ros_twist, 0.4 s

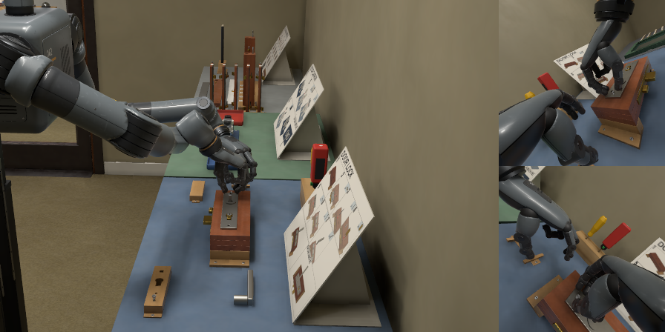R 530 181 105, 1 0 -100, 96 27 1, 16, tips 17 31 123, 25 63 124, 6 63 125, -13 40 66. L 547 292 90, 18 -32 -93, -76 56 -33, 64, tips 17 -6 124, 27 -87 125, 6 -87 124, -13 -40 67. Base. Camera 586 -1481 826, 0 93 -37, 100 1 3

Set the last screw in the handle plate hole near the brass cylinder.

right_twist: {linear: {x: 0.033, y: -0.101, z: 0.098}, angular: {x: 0.10, y: 0.12, z: 0.41}}
right_gripper: {position: 0.016}
right_thumb: {thumb_x: 0.000, thumb_y: 0.003, thumb_z: 0.000}
right_index: {index_x: 0.000, index_y: 0.000, index_z: 0.000}
right_middle: {middle_x: 0.000, middle_y: 0.000, middle_z: 0.000}
right_ring: {ring_x: 0.000, ring_y: 0.000, ring_z: 0.000}
left_twist: {linear: {x: 0.000, y: 0.000, z: 0.000}, angular: {x: 0.00, y: 0.00, z: 0.00}}
left_gripper: {position: 0.064}
left_thumb: {thumb_x: 0.000, thumb_y: 0.000, thumb_z: 0.000}
left_index: {index_x: 0.000, index_y: 0.000, index_z: 0.000}
left_middle: {middle_x: 0.000, middle_y: 0.000, middle_z: 0.000}
left_ring: {ring_x: 0.000, ring_y: 0.000, ring_z: 0.000}
cmd_vel: {linear: {x: 0.000, y: 0.000}, angular: {z: 0.000}}
